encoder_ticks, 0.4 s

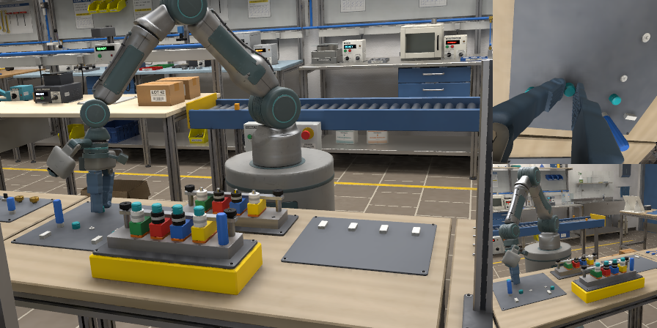R joints 52 35 105 12 34 38, 406 -428 23, 16 -2 -99, 97 -15 16, 18. Torso joints 115. Base. Camera 1765 273 496, -95 -20 -25, -19 98 -6
2634,2441,3242,2182,2435,2480,18,115,0,0,2048

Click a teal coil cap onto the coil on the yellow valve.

2613,2346,3255,2160,2508,2527,9,115,0,0,2048
